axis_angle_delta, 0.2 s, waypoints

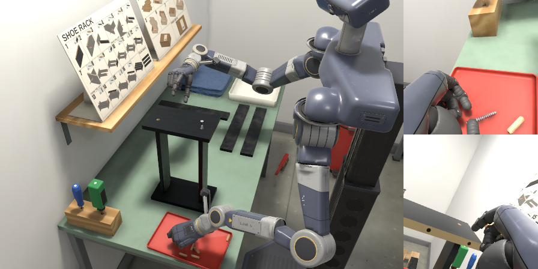R 565 -55 384, -5 71 -71, 24 70 68, 55, tips 15 -1 124, 15 94 125, 6 44 74, -10 41 66, -21 39 60. L 444 288 24, 20 -32 -93, -85 -53 0, 6, tips 18 -32 106, 18 -62 108, 6 -43 74, -10 -40 66, -21 -39 59. Base. Camera 153 1005 1093, 23 -75 -62, -96 -30 0

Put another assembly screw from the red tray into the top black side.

right position: 0.0 0.0 0.0; gripper: 5.5; thumb: 0.0 0.0 0.0; index: 0.0 0.0 0.0; middle: 0.0 0.0 0.0; ring: 0.0 0.0 0.0; little: 0.0 0.0 0.0
left position: -0.1 0.1 -1.4; rotation: 0.02 0.16 0.99 0.6; gripper: 0.6; thumb: -0.1 0.0 0.0; index: 0.0 0.0 0.0; middle: 0.0 0.0 0.0; ring: 0.0 0.0 -0.1; little: 0.0 0.0 0.0
base: 0.0 0.0 0.0
